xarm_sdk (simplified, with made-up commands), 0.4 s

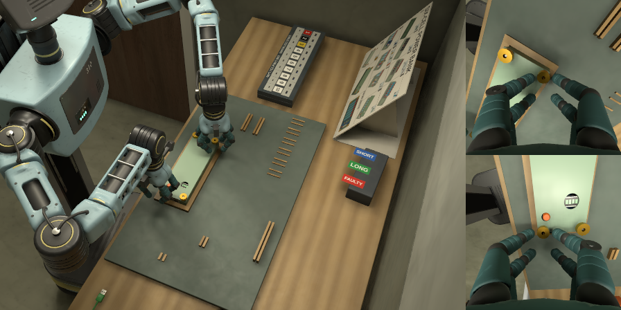R 341 -129 67, 0 0 -100, 98 -21 0, 25, tips 18 -20 132, 19 21 131, -19 20 131, -19 -20 131. L 444 68 67, 0 1 -100, 93 37 0, 25, tips 19 21 131, 19 -21 131, -19 -20 131, -19 20 131. Base. Camera 716 -782 1199, -15 58 -80, 97 25 0
right.set_servo_cartesian([341.4, -128.8, 67.4, -179.9, -0.2, 77.9])
right.set_gripper_position(192)
right.move_thumb(18.5, -20.5, 131.5)
right.move_index(18.6, 20.9, 131.3)
right.move_middle(-18.6, 20.1, 131.3)
right.move_ring(-18.6, -20.1, 131.2)
left.set_servo_cartesian([444.4, 67.9, 66.7, -180.0, -0.3, 111.9])
left.set_gripper_position(190)
left.move_thumb(18.7, 20.5, 130.7)
left.move_index(18.6, -20.6, 131.4)
left.move_middle(-18.6, -20.2, 131.1)
left.move_ring(-18.6, 20.4, 131.1)
base.move(0.0, 0.0, 0.0)

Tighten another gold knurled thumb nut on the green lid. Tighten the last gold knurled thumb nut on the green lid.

right.set_servo_cartesian([358.0, -123.9, 65.8, -179.8, -0.3, 135.4])
right.set_gripper_position(187)
right.move_thumb(18.5, -21.1, 131.6)
right.move_index(18.6, 20.7, 131.2)
right.move_middle(-18.6, 20.4, 131.3)
right.move_ring(-18.6, -20.4, 131.2)
left.set_servo_cartesian([455.6, 81.9, 64.4, -180.4, 0.0, 169.9])
left.move_thumb(18.7, 20.3, 130.2)
left.move_index(18.6, -20.5, 131.5)
left.move_middle(-18.6, -20.5, 130.4)
left.move_ring(-18.6, 19.9, 130.5)
